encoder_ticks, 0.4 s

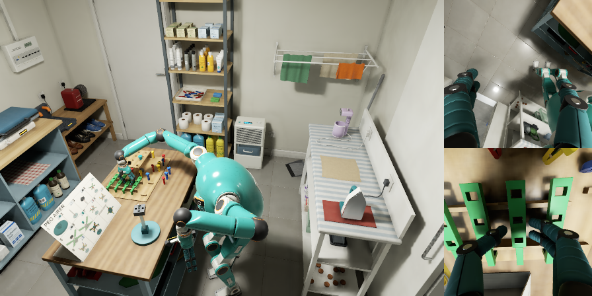R joints 99 84 -89 76 -76 76 45, 543 -462 870, -1 0 -100, -85 53 1, 35, tips 0 -27 145, 12 25 147, -12 26 146. L joints 69 126 -24 112 -52 102 -66, 320 421 1130, 0 0 -100, 0 -100 0, 126, tips 0 75 145, 12 -74 147, -12 -74 147. Torso joints 422. Base. Camera 418 1154 2201, -28 -77 -58, -94 35 -2
3174,2998,1039,2916,1180,2918,2559,35,0,-27,145,12,25,147,-12,26,146,2831,3487,1774,3320,1454,3210,1297,126,0,75,145,12,-74,147,-12,-74,147,422,0,0,2048

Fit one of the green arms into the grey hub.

3174,2998,1039,2916,1180,2918,2559,19,0,-19,145,12,17,147,-12,18,146,2831,3486,1774,3320,1454,3210,1297,126,0,75,145,12,-74,147,-12,-74,147,422,0,0,2048
